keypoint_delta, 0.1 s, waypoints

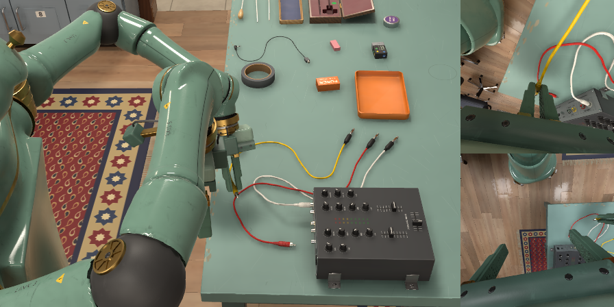R -79 688 640, 0 100 0, -13 0 99, 110. L -37 935 914, 12 88 -45, 97 -1 25, 9. Base. Camera 1016, -3 68 73, 100 5 0

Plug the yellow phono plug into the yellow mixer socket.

R500500500 L525470456536500535564500521
